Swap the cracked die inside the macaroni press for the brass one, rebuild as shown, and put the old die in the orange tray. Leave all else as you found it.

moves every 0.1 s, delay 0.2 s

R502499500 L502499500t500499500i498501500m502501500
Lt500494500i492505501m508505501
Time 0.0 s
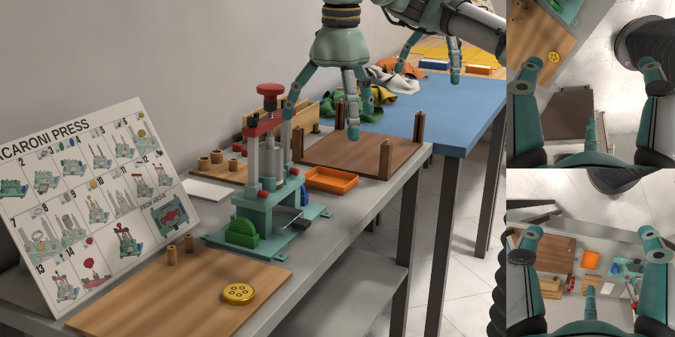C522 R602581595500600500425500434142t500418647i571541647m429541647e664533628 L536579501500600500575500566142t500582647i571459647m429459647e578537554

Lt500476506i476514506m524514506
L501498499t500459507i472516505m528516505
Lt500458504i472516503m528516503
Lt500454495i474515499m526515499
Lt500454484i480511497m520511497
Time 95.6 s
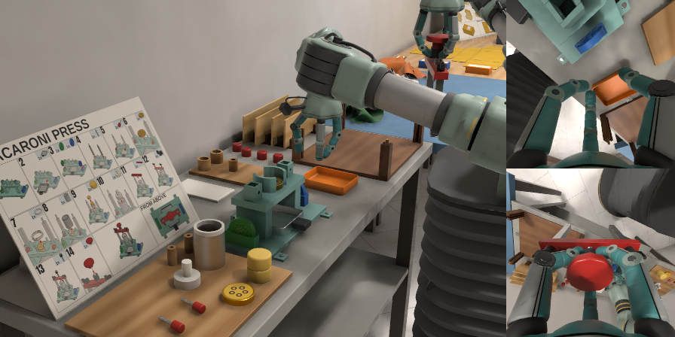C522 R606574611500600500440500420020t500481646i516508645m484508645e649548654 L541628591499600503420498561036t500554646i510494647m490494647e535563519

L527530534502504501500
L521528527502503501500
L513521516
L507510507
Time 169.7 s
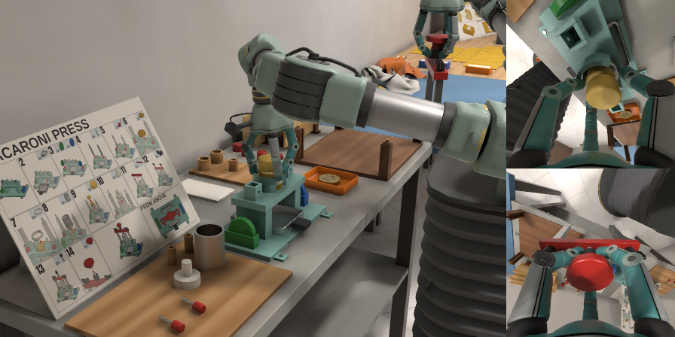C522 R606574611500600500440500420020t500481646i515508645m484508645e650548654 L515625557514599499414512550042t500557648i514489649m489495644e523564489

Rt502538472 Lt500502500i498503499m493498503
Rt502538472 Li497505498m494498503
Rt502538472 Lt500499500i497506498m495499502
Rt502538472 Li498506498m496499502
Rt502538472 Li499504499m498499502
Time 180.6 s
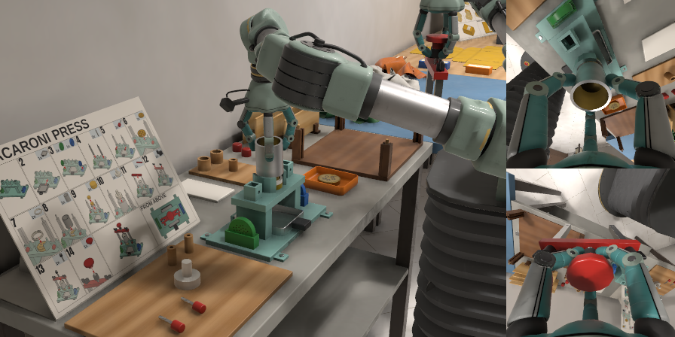C522 R606574611500600500440500420020t500481646i516508645m484508645e650548654 L510613558505599509413499550050t500533646i528484646m472483646e523557483

Rt502538472 L503501502493500504500
Rt502538472 L503503502495500504500
Rt502538472 L503505501497500502500
Rt502538472 L502505500
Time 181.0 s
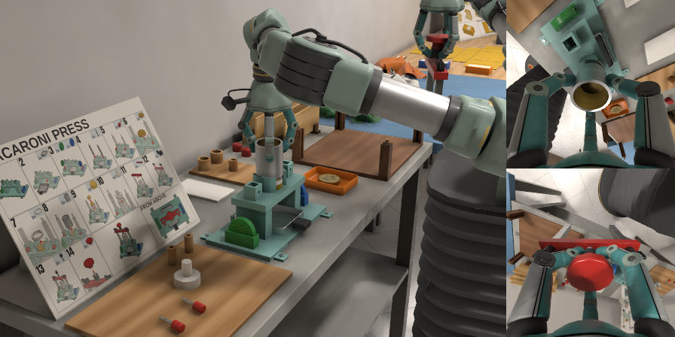C522 R606574611500600500440500420020t500481646i516508645m484508645e650548654 L510613558502600503413500550050t500533646i528484646m471484646e524556487

Rt502538472
Rt502538472
Rt502538472
Rt502538472
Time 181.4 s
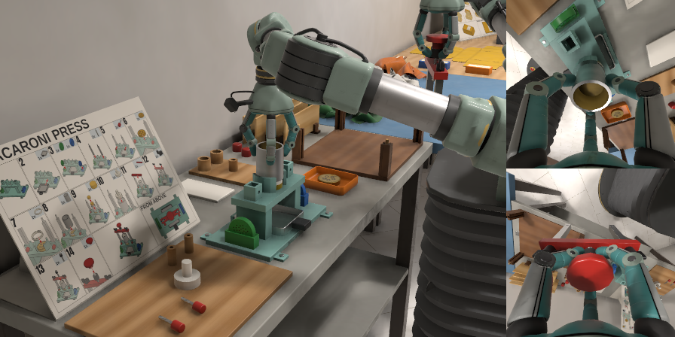C522 R606574611500600500440500420020t500481646i516508645m484508645e650548654 L511615559500600500413500550050t500533646i528484646m471484646e525556489

Rt502538472
Rt502538472 L501499498
Rt502538472 L501500498t500488497i486509495m514509495
Rt502538472 Lt500499500i499500500m501500500
Rt502538472 Lt500501500i501499500m499499500
Rt502538472 Lt500502500i502499500m498499500
Rt502538472 Lt500503500i503499500m497499500
Rt502538472 Lt500506500i506497500m494497500
Rt502538472 Lt500506500m495497500
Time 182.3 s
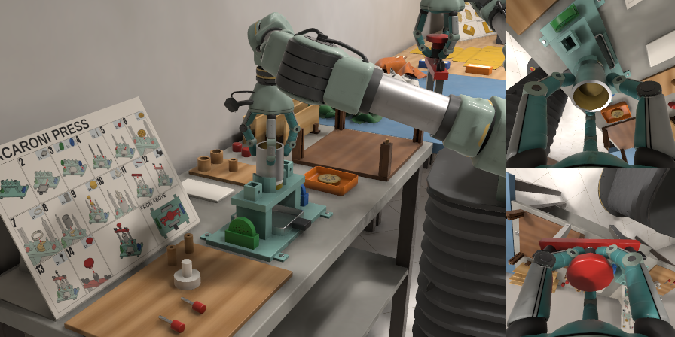C522 R606574611500600500440500420020t500481646i516508645m484508645e650548654 L511616559500600500413500550055t500536647i530482647m470482647e525556489

Rt502538472 Lt500503500
Rt502538472
Rt502538472
Rt502538472
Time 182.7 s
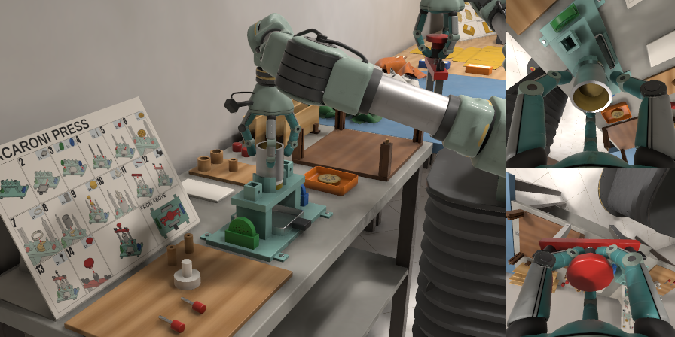C522 R606574611500600500440500420020t500481646i516508645m484508645e650548654 L511616559500600500413500550067t500542647i536480647m464479647e525557489

Rt502538472
Rt502538472 L501491498
Rt502538472 L501476498
Rt502538472 L500464497
Rt502538472 L499460496
Rt502538472 L496464491
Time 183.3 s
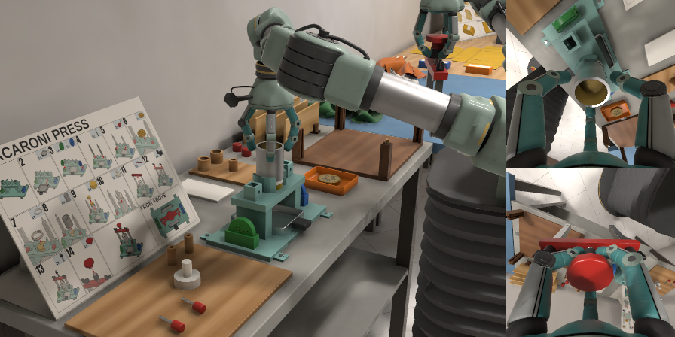C522 R606574611500600500440500420020t500481646i516508645m484508645e650548654 L511611559500600500413500550067t500541647i536479647m464479647e525555489

Rt502538472 L493469485
Rt502538472 L489477479
Rt502538472 L486485475
Rt502538472 L484495472
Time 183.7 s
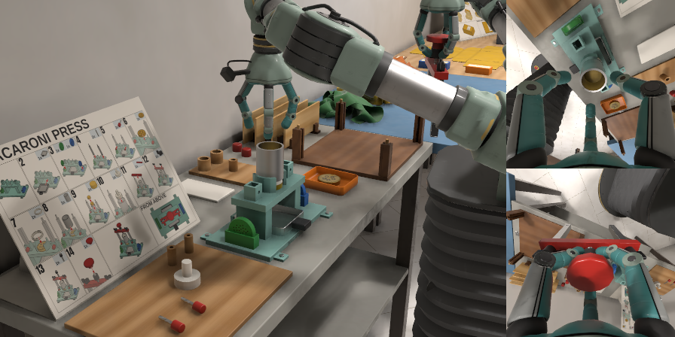C522 R606574611500600500440500420020t500481646i516508645m484508645e650548654 L509599556500600500413500550067t500541647i536479647m464479647e528548488

Rt502538472 L482501468e495503479
Rt502538472 L480508465
Rt502538472 L478513463
Rt502538472 L478519461
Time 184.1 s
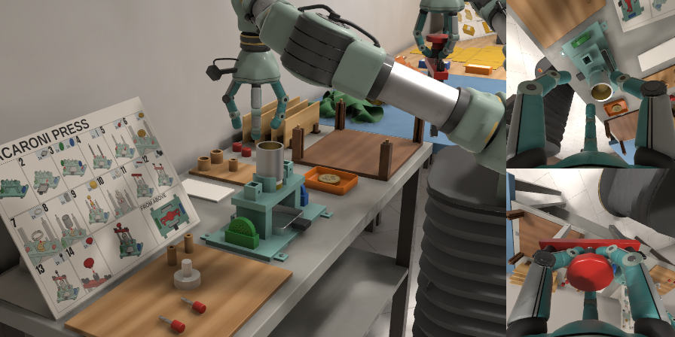C522 R606574611500600500440500420020t500481646i516508645m484508645e650548654 L502597546500600500413500550067t500541647i536479647m464479647e527547480

Rt502538472 L477522460
Rt502538472 L477524460
Rt502538472 L478525462
Rt502538472 L478527463
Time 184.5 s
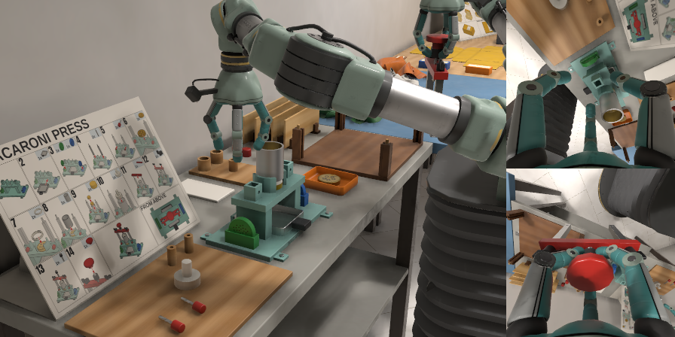C522 R606574611500600500440500420020t500481646i516508645m484508645e650548654 L494605532500600501414500550067t500541647i536479647m464479647e524552469

Rt502538472 L478529462
Rt502538472 L477532461
Rt502538472 L477534460
Rt502538472 L476536460
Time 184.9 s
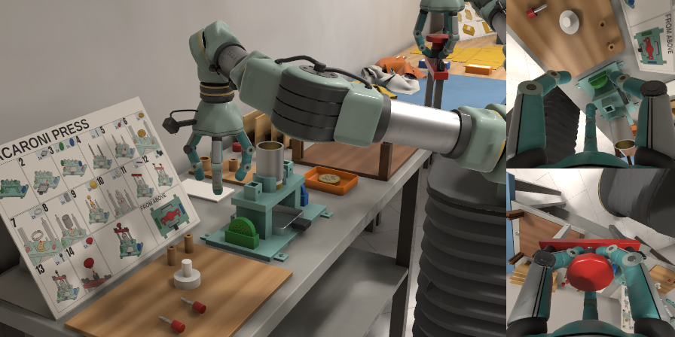C522 R606574611500600500440500420020t500481646i516508645m484508645e650548654 L485615519500600500414500550067t500541647i536479647m464479647e522561459

Rt502538472 L477537460e499526483
Rt502538472 L480535465
Rt502538472 L484529472
Rt502538472 L490521482
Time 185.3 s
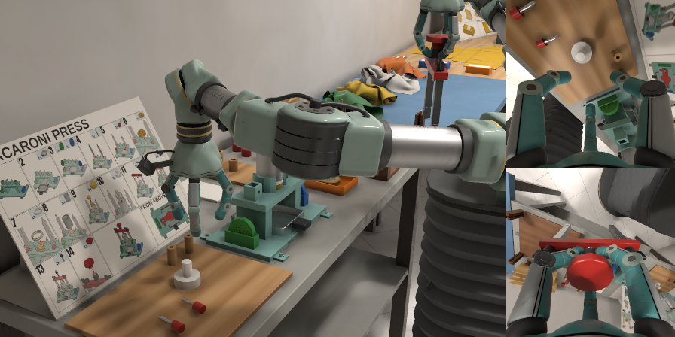C522 R606574611500600500440500420020t500481646i516508645m484508645e650548654 L476629504500600500413500550067t500541647i536479647m464479647e522571451

Rt502538472 L495512489
Rt502538472
Rt502538472
Rt502538472
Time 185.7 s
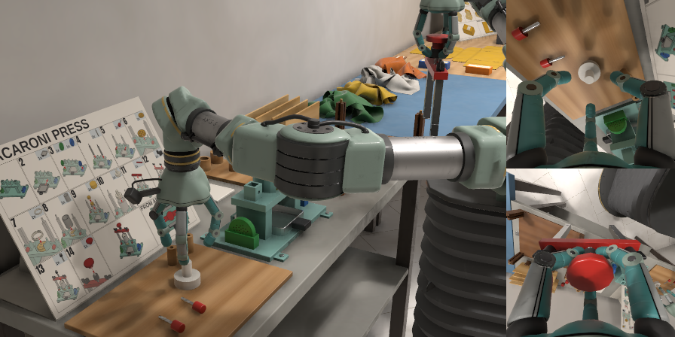C522 R606573611500600500440500420020t500481646i516508645m484508645e650548654 L473637498500600500414500550067t500541647i536479647m464479647e522577447

Rt502538472
Rt502538472
Rt502538472
Rt502538472 L501504499t500491500i493504500m507504500
Rt502538472 L501512498499500500500t500488500i490506500m510506500
Rt502538472 L501519498t500487500i489506500m510506500
Rt502538472 L501519498t500489500i489506500m510506500
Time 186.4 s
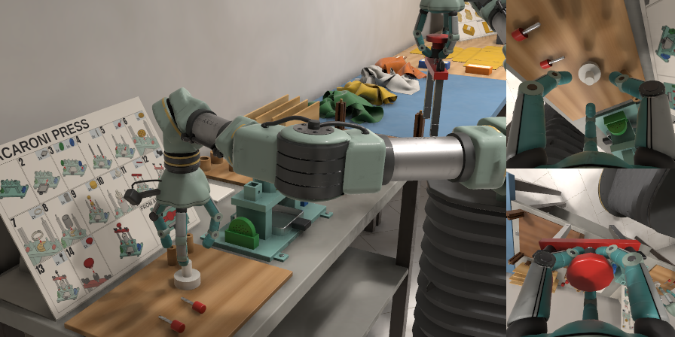C522 R606573611500600500440500420020t500481646i516508645m484508645e650548654 L472637498500600500414500550059t500537647i533481647m467481647e522577447

Rt502538472 L501514499t500494500i495503500m504502500
Rt502538472 L502507499t500496500i495503500m504502500
Rt502538472 Lt500497499i497502499m503502499
Rt502538472 Lt500492497i491505496m510506496
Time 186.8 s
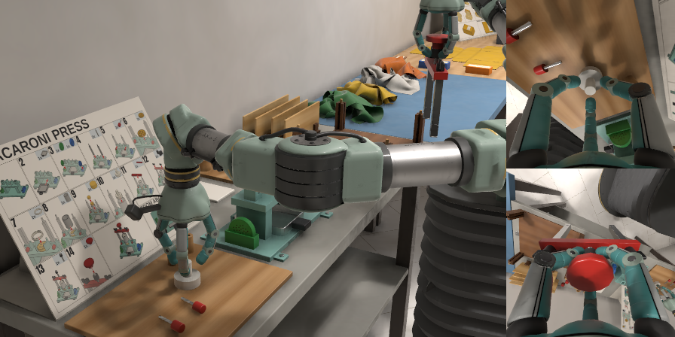C522 R606574611500600500440500420020t500481646i516508645m484508645e650548654 L472644498500600499413501550036t500524647i522487647m477487647e522581447

Rt502538472 Lt500497499i497502499m502501499
Rt502538472 Lt500502501i501499501m500500501
Rt502538472 Lt500499501i500500502m500500502
Rt502538472 Lt500497501i498501501
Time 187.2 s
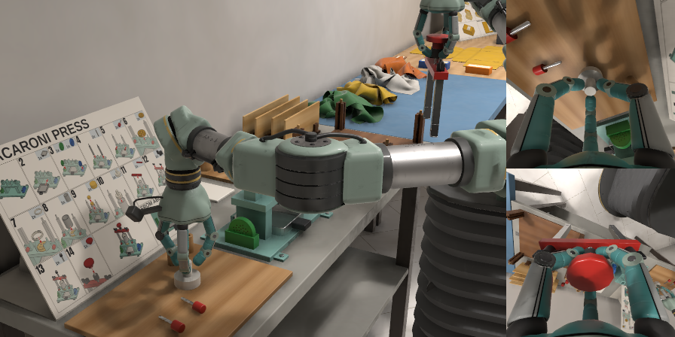C522 R606573611500600500440500420020t500481646i516508645m484508645e650548654 L473644498500600499413500550023t500519645i517490645m482490645e522582447

Rt502538472 Lm503502500
Rt502538472 Lt500496500i496502500m504502500
Rt502538472 Lt500495500i496502500m504502500
Rt502538472 Lt500495500i496502500m504502500
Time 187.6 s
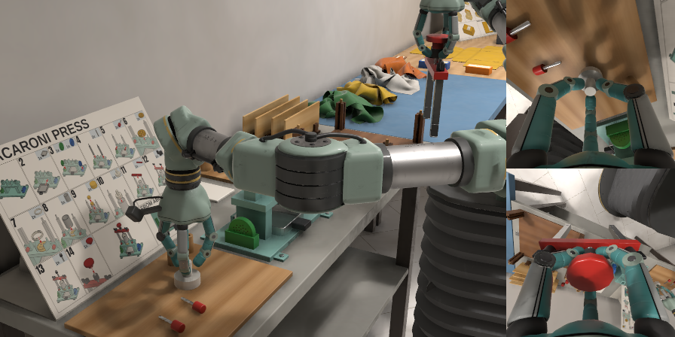C522 R606574611500600500440500420020t500481646i516508645m484508645e650548654 L473644498500600499413500550021t500517647i516491646m483490646e522582447

Rt502538472 Lt500501500i500501500m504502500
Rt502538472 Li501500500m504502500
Rt502538472 Lt500495498i494504497m504503498
Rt502538472 Lt500488495i487508493m511506493
Rt502538472 Lt500486494i484509491m513508491
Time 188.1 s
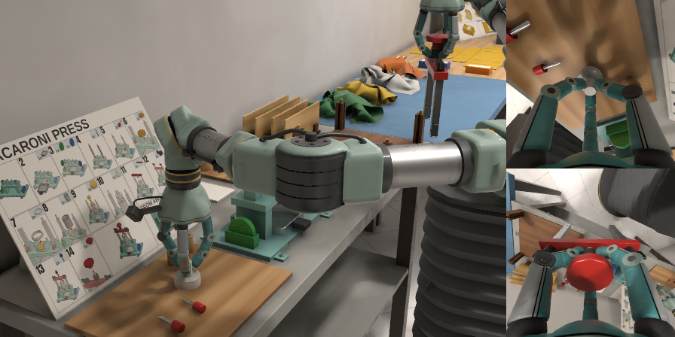C522 R606574611500600500440500420020t500481646i516508645m484508645e650548654 L473644498500600499413500550016t500516647i515492647m487493647e522582447

Rt502538472
Rt502538472 L501498499
Rt502538472 L501496499
Rt502538472 L504488503501500500500m513507493
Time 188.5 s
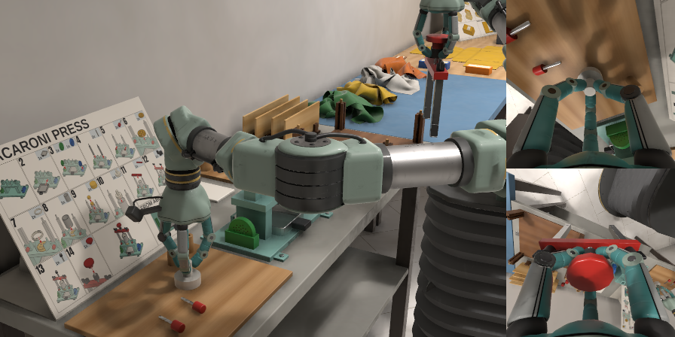C522 R606574611500600500440500420020t500481646i516508645m484508645e650548654 L473644498500600499413500550012t500513646i513492646m488493646e522582447

Rt502538472 L509478512
Rt502538472 L516468523502500499500
Rt502538472 L522462531
Rt502538472 L524459536502500498500
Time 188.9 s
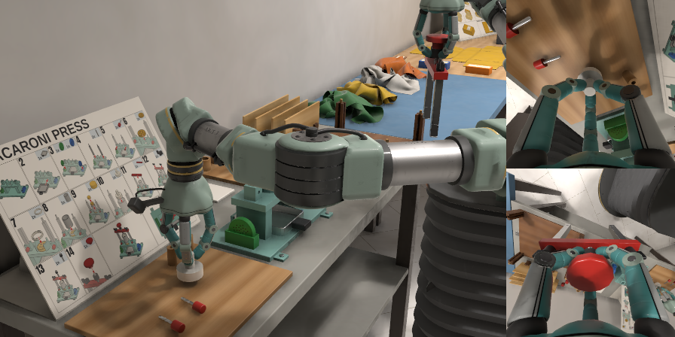C522 R606573610500600500440500420020t500481646i516508645m484508645e650548654 L474640500500600500413500550012t500513646i513492646m488493646e522580447

Rt502538472 L525458538502500498500
Rt502538472 L526459539503500498500e500472523
Rt502538472 L526460538503500499500
Rt502538472 L527461538503500499500
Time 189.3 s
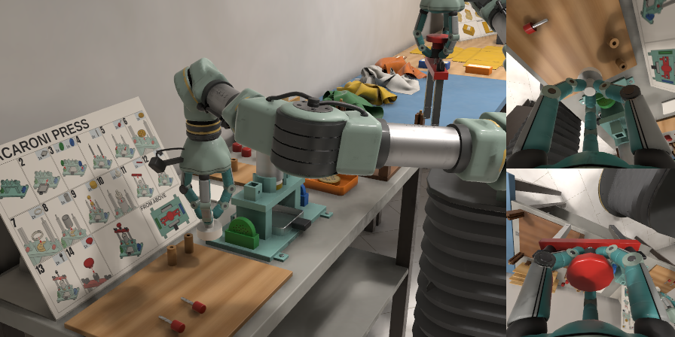C522 R606574611500600500440500420020t500481646i516508645m484508645e650548654 L483626514502600503413500550012t500513646i513492646m488493646e521571452

Rt502538472 L527461539503500498500
Rt502538472 L527462540503500498500
Rt502538472 L527463541503500498500
Rt502538472 L528465541503500498500m513506493
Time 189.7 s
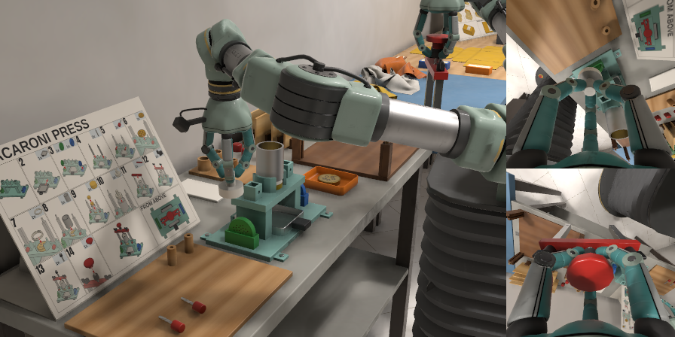C522 R606574611500600500440500420020t500481646i516508645m484508645e650548654 L492612529504600506413500550012t500513646i513492646m488493646e522561461

Rt502538472 L528466542503500498500
Rt502538472 L528470541503500498500
Rt502538472 L527476540503500499500
Rt502538472 L523488533503500499500e506491528
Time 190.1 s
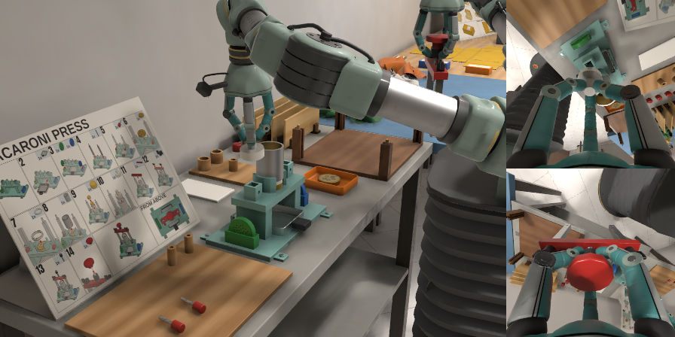C522 R606574611500600500440500420020t500481646i516508645m484508645e650548654 L502599545506599509413500550012t500513646i513492646m488493646e524553472

Rt502538472 L518501524
Rt502538472 L511507513
Rt502538472 L505506505
Rt502538472
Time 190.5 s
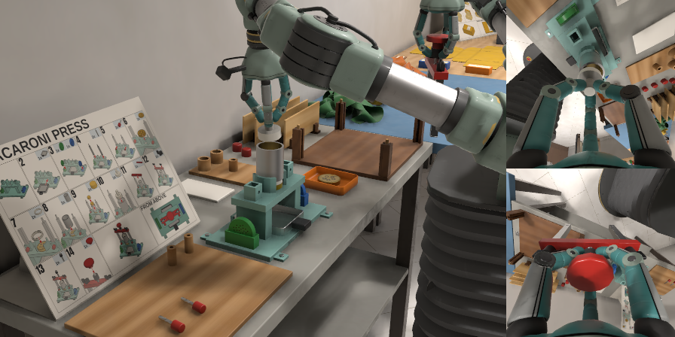C522 R606574611500600500440500420020t500481646i516508645m484508645e650548654 L510596557507599512413500550012t500513646i513492646m488493646e526548482

Rt502538472
Rt502538472
Rt502538472
Rt502538472 L501501499
Rt502538472 L500505500500500501500
Rt502538472 L500508500500500502500i485509491m513505493
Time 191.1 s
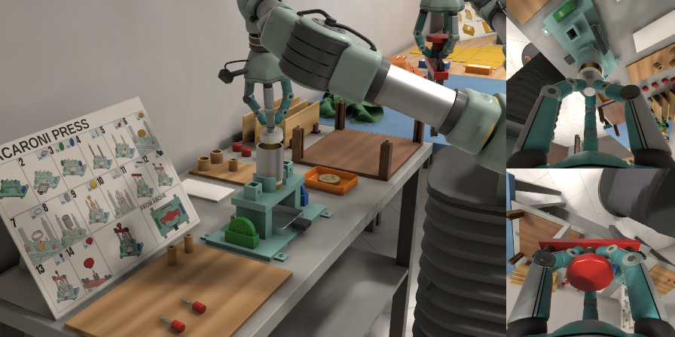C522 R606574611500600500440500420020t500481646i516508645m484508645e650548654 L511597558507599512414500550012t500513646i513492646m488493646e526549483

Rt502538472 L500508500
Rt502538472 L500505498
Rt502538472 L499502495
Rt502538472 L499500495498500501500
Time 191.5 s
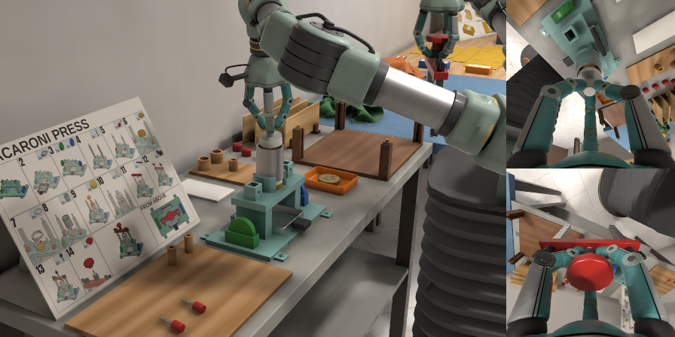C522 R606574611500600500440500420020t500481646i516508645m484508645e650548654 L510600558506599512414499550012t500513646i513492646m488492646e526551483

Rt502538472 L501501498494500503500
Rt502538472 L503501502491500505500
Rt502538472 L504502504490500506500
Rt502538472 L504504503492500505500
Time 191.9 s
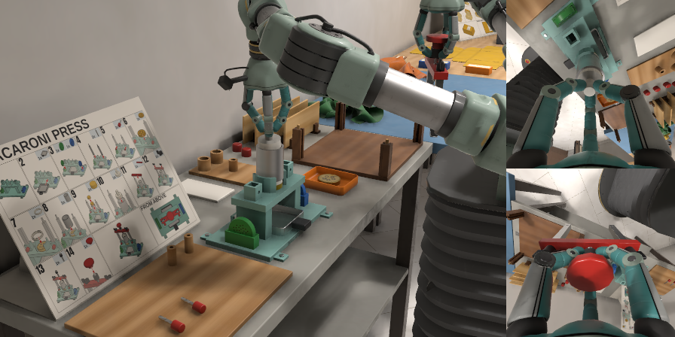C522 R606573611500600500440500420020t500481646i516508645m484508645e650548654 L510601558504599509413499550012t500513646i513491646m488492646e526551484

Rt502538472 L503508501
Rt502538472 L502511499
Rt502538472 L501513499
Rt502538472 L501510499
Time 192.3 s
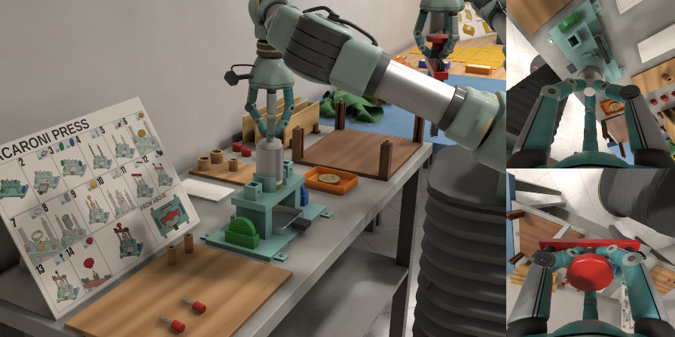C522 R606574611500600500440500420020t500481646i516508645m484508645e650548654 L511603559498600499414499550012t500513646i513491646m488492646e528549490

Rt502538472 L501505499
Rt502538472
Rt502538472 Lt499489494m513505493
Rt502538472 Lt499489494
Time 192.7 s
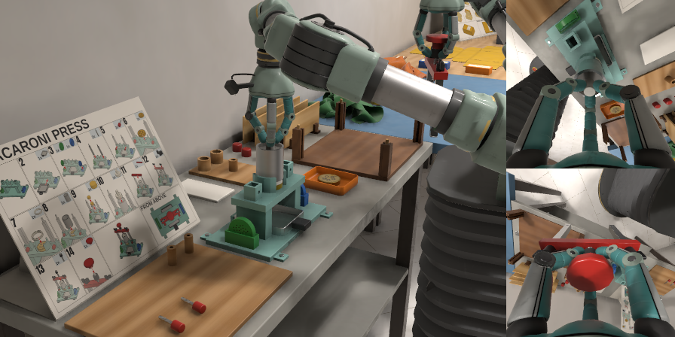C522 R606574611500600500440500420020t500481646i516508645m484508645e650548654 L511607559498600499414499550012t500513646i513491646m488492646e527551490

Rt502538472 Lt499489494
R496496494t502538472e497496499 L501500498t500494497i492505496m507502497
R489496488500502501500t502538472e489492496 Lt500500501i500501500m500501500
R478497479500503501500t502538472e474488493 Lt500502500i501499500m499499500
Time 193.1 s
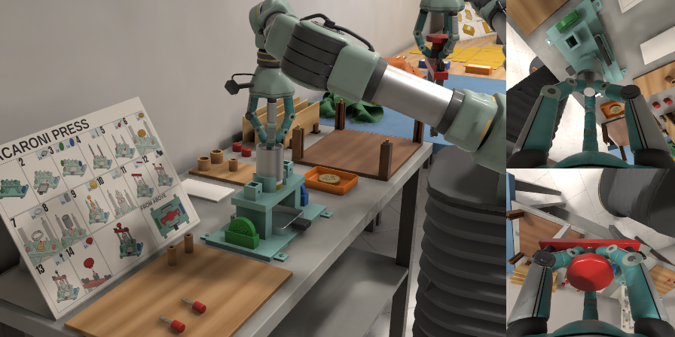C522 R606574611500600500440500420020t500481646i516508645m484508645e650548654 L511607559498600499414499550012t500513646i513491646m488492646e527551490

R467497470500505500500t502538472e458486489 Lt500503500i502499500m498499500
R459497463500506500500t502538472e446487485 L500495498t500503499i503498500m497498500
R455497459500507500500t502538472e441488480 L500487498t500505500i504498500m496498500
R455497458500507500500t502538472e441490477 L500477495500500501500i503499500
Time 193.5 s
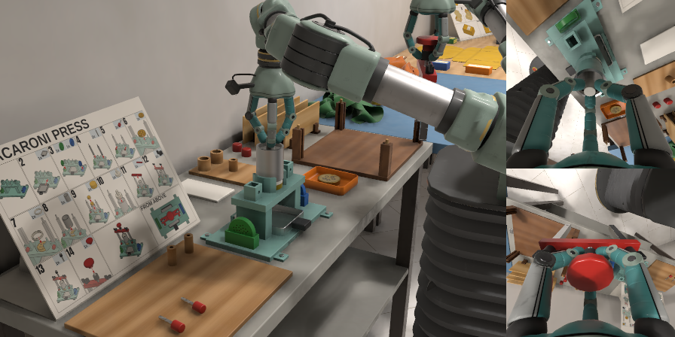C522 R597574603500600500437499423020t500481646i516508645m484508645e642544652 L511608559498600499414499550017t500516646i515490647m486491646e527551490

R456497458500507500500t502538472e443491474 L499472489501501502500i501500500
R456497458500507501500t502538472e446493471 L497476481502501503500m498500500
R455498458500507501500t502538472e449494468 L493485472504502504500t500501500
R454498458500507501500t502538472e452495465 L490496464504502505500
